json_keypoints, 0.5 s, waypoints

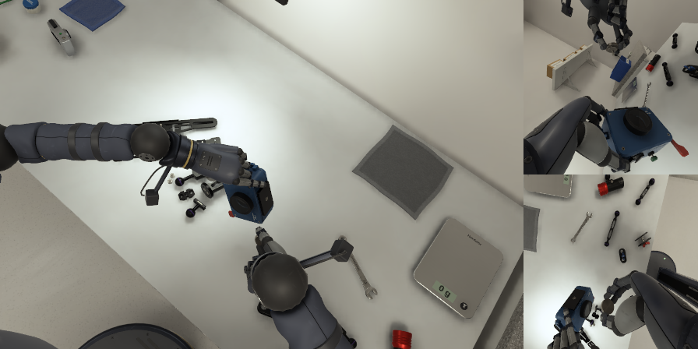R 488 -81 292, 46 70 -54, -18 -52 -83, 22, tips 15 27 124, 24 64 125, 6 64 125, -10 43 56, -22 41 51. L 590 49 213, 49 -27 -83, -22 88 -42, 59, tips 16 7 124, 15 -91 128, 6 -45 63, -11 -43 56, -22 -42 51. Camera 278 -169 1019, 39 22 -90, 63 -77 8
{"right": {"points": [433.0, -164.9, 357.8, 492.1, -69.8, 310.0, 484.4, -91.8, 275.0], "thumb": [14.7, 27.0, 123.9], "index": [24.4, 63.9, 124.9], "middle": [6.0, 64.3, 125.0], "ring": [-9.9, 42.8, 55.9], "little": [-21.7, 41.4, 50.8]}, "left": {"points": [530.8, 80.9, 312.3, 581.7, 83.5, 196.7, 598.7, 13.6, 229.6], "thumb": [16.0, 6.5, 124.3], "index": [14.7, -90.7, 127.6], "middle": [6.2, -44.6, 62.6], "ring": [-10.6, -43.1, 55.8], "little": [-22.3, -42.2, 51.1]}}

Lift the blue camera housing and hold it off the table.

{"right": {"points": [443.4, -150.3, 346.9, 494.9, -56.7, 290.6, 502.0, -75.6, 272.3], "thumb": [15.8, 37.5, 121.3], "index": [22.7, 58.9, 124.1], "middle": [5.9, 59.3, 123.2], "ring": [-10.2, 42.2, 56.2], "little": [-21.1, 41.0, 51.6]}, "left": {"points": [518.6, 127.2, 309.2, 586.4, 87.8, 212.8, 573.6, 35.0, 246.7], "thumb": [17.8, -36.3, 124.3], "index": [16.0, -66.2, 127.6], "middle": [6.2, -44.1, 62.8], "ring": [-10.3, -42.5, 56.0], "little": [-21.9, -42.3, 51.2]}}
